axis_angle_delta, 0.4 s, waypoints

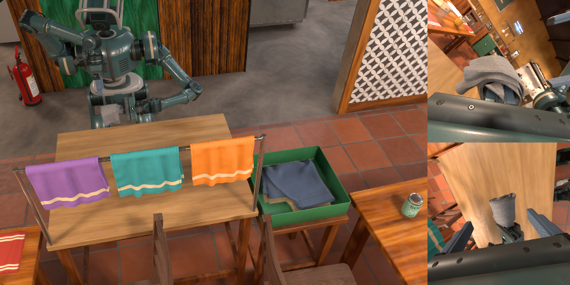R 416 -46 1161, 35 0 -94, -94 1 -35, 107. L 445 -25 1052, 0 -100 1, -74 1 67, 4. Base. Camera 1953 112 2242, -70 17 -69, 22 98 1

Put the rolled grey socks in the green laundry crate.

right position: 0.9 0.2 -5.1; rotation: 0.63 0.62 -0.47 0.3
left position: 0.0 0.0 0.0; rotation: 0.00 1.00 0.01 0.1; gripper: 0.3
base: 0.0 0.0 0.0
